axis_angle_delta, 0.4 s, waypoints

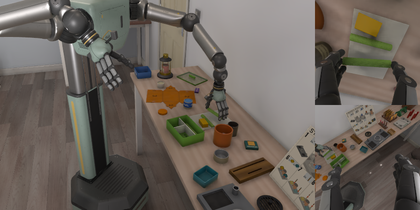R 462 -377 495, 65 20 -73, 24 -97 -5, 126, tips 0 -75 145, 23 74 147, 0 74 147, -23 74 147. L 634 242 64, 0 0 -100, -88 47 0, 118, tips 0 68 146, 23 -62 148, 0 -68 147, -23 -62 148. Base. Camera 1017 -1110 903, -42 75 -51, 87 50 1

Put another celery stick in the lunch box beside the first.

right position: 0.0 0.0 0.0; rotation: 0.17 0.96 -0.21 0.1
left position: -0.8 -2.1 8.0; rotation: 0.03 0.03 -1.00 0.8; gripper: 10.3; thumb: 0.0 -0.5 0.2; index: 0.0 0.0 -0.1; middle: 0.0 0.8 0.1; ring: 0.0 -0.1 0.0
base: 0.0 0.0 0.0
